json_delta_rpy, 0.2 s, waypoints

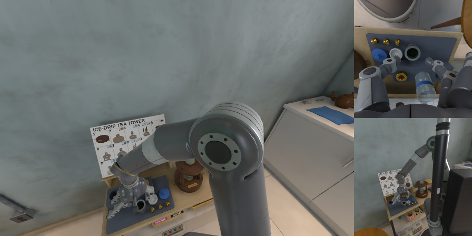R 268 388 121, -2 2 -100, -43 90 2, 64, tips 0 -45 176, 30 125 156, 0 43 178, -30 117 163. Base. Camera 27 167 810, 81 9 -58, 12 -99 0

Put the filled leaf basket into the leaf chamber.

{"arm": {"position": {"x": -0.6, "y": 1.2, "z": -19.2}, "rotation": {"roll": 0.6, "pitch": -0.2, "yaw": 0.1}, "thumb": {"thumb_x": 0.0, "thumb_y": -1.0, "thumb_z": 0.0}, "index": {"index_x": 0.0, "index_y": -0.2, "index_z": 0.4}, "middle": {"middle_x": 0.0, "middle_y": 1.0, "middle_z": 0.0}, "ring": {"ring_x": 0.0, "ring_y": 7.6, "ring_z": -6.5}}, "base": {"forward": -0.2, "left": 0.0, "turn_left": 0.0}}
